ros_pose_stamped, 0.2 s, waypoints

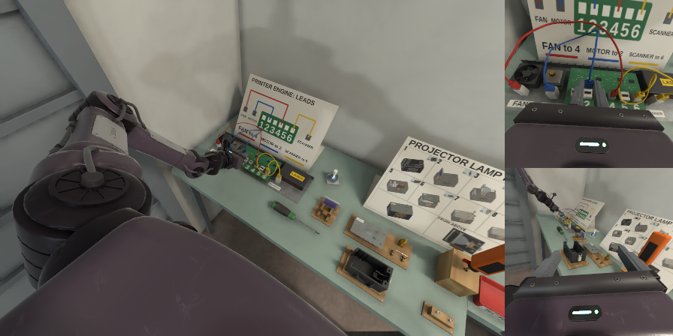R 395 -343 176, 49 87 -7, 84 -45 31, 110. L 555 467 80, 85 6 -52, 7 -100 0, 17. Base. Head 40 52. Camera 112 48 760, 47 39 -79, 64 -77 0
right_pose: {position: {x: 0.3954, y: -0.3430, z: 0.1763}, orientation: {x: -0.566, y: -0.464, z: -0.635, w: 0.248}}
right_gripper: {position: 0.1100}
left_pose: {position: {x: 0.5546, y: 0.4666, z: 0.0800}, orientation: {x: -0.872, y: -0.033, z: -0.488, w: 0.016}}
left_gripper: {position: 0.0167}
base: {forward: 0.0000, left: 0.0000, turn_left: 0.000}
head: {pan: 0.694, tilt: 0.909}

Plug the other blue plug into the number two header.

right_pose: {position: {x: 0.3954, y: -0.3430, z: 0.1763}, orientation: {x: -0.566, y: -0.464, z: -0.635, w: 0.247}}
left_pose: {position: {x: 0.5542, y: 0.4667, z: 0.0742}, orientation: {x: -0.872, y: -0.033, z: -0.488, w: 0.016}}
left_gripper: {position: 0.0000}
base: {forward: -0.0001, left: -0.0001, turn_left: 0.000}
